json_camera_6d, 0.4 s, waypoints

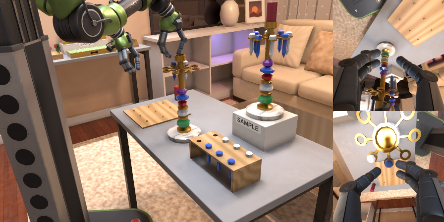R 27 -229 1076, 9 92 39, -90 24 -37, 29, tips 0 -24 145, 12 22 146, -12 23 147. L -133 -179 1148, 38 90 22, 43 -38 82, 31, tips 0 25 145, 12 -24 147, -12 -24 147. Base. Camera 538, -7 -92 -39
{"right": {"position": [0.027, -0.229, 1.076], "rotation": [0.431, 0.320, -0.844, -0.898, 0.243, -0.367], "gripper": 0.029, "thumb": [0.000, -0.024, 0.145], "index": [0.012, 0.022, 0.146], "middle": [-0.012, 0.023, 0.147]}, "left": {"position": [-0.133, -0.179, 1.148], "rotation": [-0.822, 0.217, 0.526, 0.425, -0.381, 0.821], "gripper": 0.031, "thumb": [0.000, 0.025, 0.145], "index": [0.012, -0.024, 0.147], "middle": [-0.012, -0.024, 0.147]}, "base": [0.000, 0.000, 0.000]}

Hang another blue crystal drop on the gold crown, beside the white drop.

{"right": {"position": [0.020, -0.249, 0.994], "rotation": [0.428, 0.324, -0.844, -0.899, 0.244, -0.363], "gripper": 0.031, "thumb": [0.000, -0.024, 0.145], "index": [0.012, 0.023, 0.146], "middle": [-0.012, 0.024, 0.147]}, "left": {"position": [-0.133, -0.179, 1.148], "rotation": [-0.822, 0.217, 0.526, 0.425, -0.380, 0.821], "gripper": 0.031, "thumb": [0.000, 0.025, 0.146], "index": [0.012, -0.024, 0.147], "middle": [-0.012, -0.024, 0.147]}, "base": [0.001, 0.001, 0.000]}
